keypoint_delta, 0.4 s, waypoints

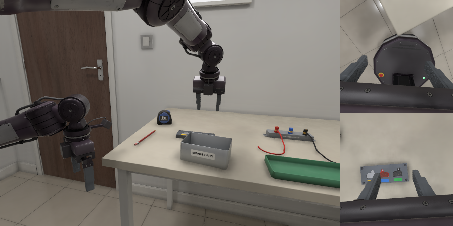R 150 154 700, 10 93 35, 97 0 -26, 60. L -253 321 486, 0 100 0, 66 0 -75, 110. Camera 1044, 0 25 97, 100 -1 0

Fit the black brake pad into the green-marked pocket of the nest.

R500491500500500500500500500 L500500500
